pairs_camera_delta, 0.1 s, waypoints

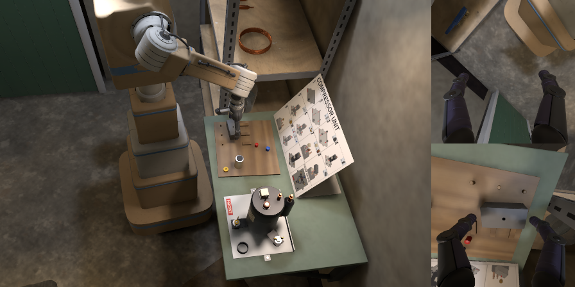R 78 -75 1641, -4 54 84, -19 -83 53, 98, tips 0 -58 146, 0 57 146. L -327 -378 1968, 1 48 88, -49 77 -41, 126, tips 0 74 146, 0 -73 147. Base. Camera 2181, 4 -55 -84

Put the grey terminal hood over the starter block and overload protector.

R: position x=+0 y=+3 z=+4 rotation rx=-0.4 ry=-0.1 rz=-0.3 grip=+1 thumb thumb_x=+0 thumb_y=+0 thumb_z=+0 index index_x=+0 index_y=+0 index_z=+0 | L: position x=+0 y=+0 z=-1 rotation rx=-0.2 ry=+0.0 rz=+0.0 thumb thumb_x=+0 thumb_y=+1 thumb_z=+0 index index_x=+0 index_y=+0 index_z=+0 | base forward=+0 left=+0 turn_left=+0.0
